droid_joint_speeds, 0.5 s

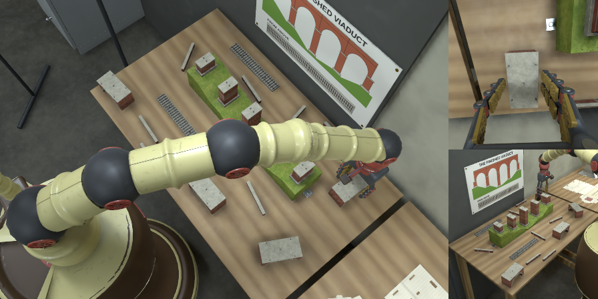R joints 26 58 17 49 0 56 -22, 741 -343 69, 0 0 -100, 6 100 0, 70. Torso joints 258. Base. Camera 223 -429 1298, 22 31 -93, 78 -63 -3

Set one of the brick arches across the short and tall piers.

[0.00, 0.02, 0.00, -0.01, 0.00, 0.00, 0.00, 0.64, 0.000, 0.000, 0.000, 0.000]
